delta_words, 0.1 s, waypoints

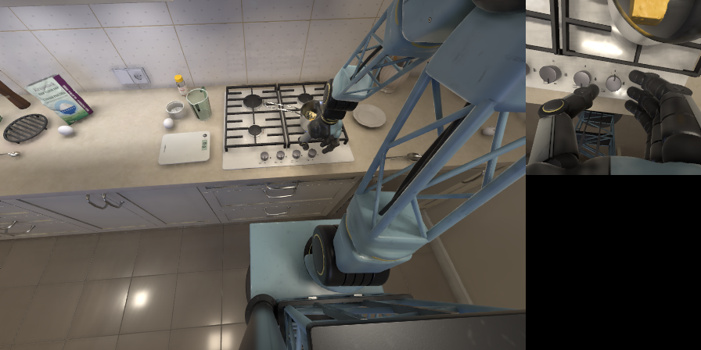R 215 639 501, -1 99 15, 98 -2 19, 48, tips 0 -37 176, 30 34 178, 0 35 178, -30 34 178. Base. Camera 713, 0 87 49, 100 0 0

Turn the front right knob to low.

R up 85 near 27 tipaway 8 ccw 3 tipleft 3 open 1t500500500i500499499m500501501r500499499 B500500501
